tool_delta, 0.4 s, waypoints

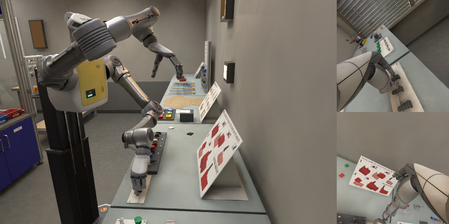R -12 141 1011, 0 100 0, 95 0 -32, 104, tips 9 -10 133, 25 112 135, 7 113 135, -11 113 131. L -146 603 818, 0 100 -4, 8 4 100, 9, tips 16 -33 134, 16 -69 135, 7 -47 80, -11 -43 71. Base. Camera 1475, -1 30 95, 100 3 0

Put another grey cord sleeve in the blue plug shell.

R500500500500500500500 L500500500500500500494t500496500i500505500m500500500r500500500 B500500500
